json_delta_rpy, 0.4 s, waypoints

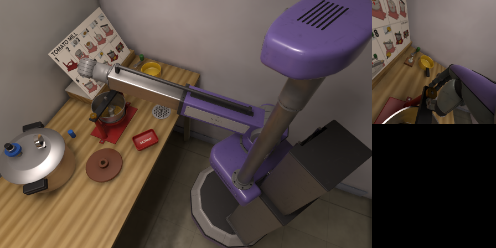R 661 394 203, 1 -3 -100, 36 -93 3, 24, tips 13 27 122, 24 65 123, 5 67 124, -8 29 64, -17 31 56. Base. Camera -188 559 1069, 45 -31 -84, -55 -84 2

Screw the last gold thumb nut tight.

{"arm": {"position": {"x": -1.2, "y": -0.9, "z": 0.0}, "rotation": {"roll": -0.3, "pitch": 0.2, "yaw": 2.0}, "grip": 0.33, "thumb": {"thumb_x": -1.8, "thumb_y": -3.9, "thumb_z": -1.0}, "index": {"index_x": -0.1, "index_y": 5.0, "index_z": -0.3}, "middle": {"middle_x": 0.0, "middle_y": 5.8, "middle_z": -0.1}, "ring": {"ring_x": -0.3, "ring_y": -0.6, "ring_z": -0.6}, "little": {"little_x": 0.5, "little_y": 0.0, "little_z": 0.7}}, "base": {"forward": 0.7, "left": 0.2, "turn_left": 0.0}}
